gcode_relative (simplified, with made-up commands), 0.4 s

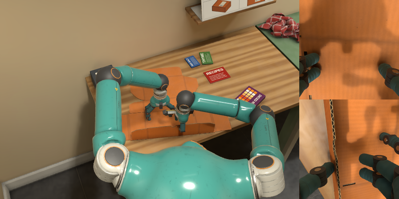R 441 23 73, 23 6 -97, 95 20 23, 34, tips 0 -29 146, 12 22 146, -12 22 146. L 515 120 19, 0 1 -100, 19 -98 -1, 84, tips 0 51 145, 12 -50 146, -12 -50 147. Base. Camera -506 47 1364, 64 7 -77, 9 -100 -2

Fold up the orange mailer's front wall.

T1 G91 G1 X-38.0 Y-7.6 Z-14.1 A1.1 B-5.8 C0.0 S26.1
T1 M100 (index) 0.0 -5.0 0.0
T1 M100 (middle) 0.0 -5.0 0.0
T2 G91 G1 X0.0 Y0.0 Z0.0 A0.0 B0.0 C0.0 S84.4
